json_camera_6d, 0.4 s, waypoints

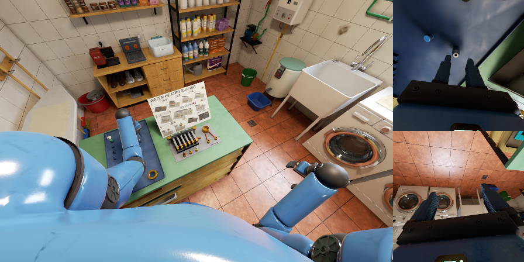R 481 195 608, 30 26 92, -70 -59 40, 94. L -404 40 908, 0 57 82, 67 -61 42, 34. Base. Camera 1718, 0 -57 -82
{"right": {"position": [0.481, 0.195, 0.608], "rotation": [-0.645, 0.765, -0.005, -0.702, -0.589, 0.400], "gripper": 0.094}, "left": {"position": [-0.404, 0.040, 0.908], "rotation": [-0.743, -0.547, 0.386, 0.669, -0.611, 0.422], "gripper": 0.034}, "base": [0.000, 0.000, 0.000]}

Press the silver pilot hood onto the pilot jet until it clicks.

{"right": {"position": [0.481, 0.195, 0.608], "rotation": [-0.645, 0.764, -0.005, -0.702, -0.589, 0.400], "gripper": 0.094}, "left": {"position": [-0.412, 0.040, 0.911], "rotation": [-0.754, -0.541, 0.374, 0.657, -0.617, 0.432], "gripper": 0.034}, "base": [0.000, 0.000, 0.000]}
